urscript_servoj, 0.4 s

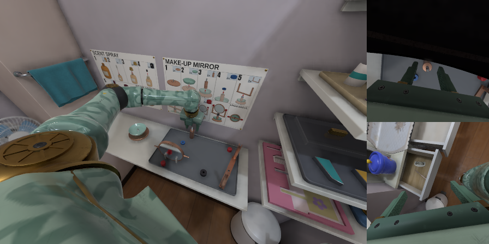R joints 109 21 -147 134 103 -88 86, 262 -271 953, -4 -54 -84, -75 57 -33, 110. L joints 77 58 -86 96 96 -89 86, 508 351 987, 20 6 -98, 32 -95 1, 50. Torso joints 411. Base. Head 42 41. Camera 106 57 1457, 56 51 -65, 67 -74 0
servoj([1.8976, 0.3751, -2.5593, 2.3362, 1.8014, -1.5381, 1.5068]) # right
rq_move(0) # right
servoj([1.3504, 1.0192, -1.4975, 1.6833, 1.6702, -1.5470, 1.4967]) # left
rq_move(139) # left
set_torso([0.411])
set_base([0.000, 0.000, 0.0000])
set_head([0.7324, 0.7126])

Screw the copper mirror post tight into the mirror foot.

servoj([1.2808, 0.9947, -1.5050, 1.6412, 1.5900, -1.4619, 1.4696]) # left
set_head([0.7322, 0.7097])
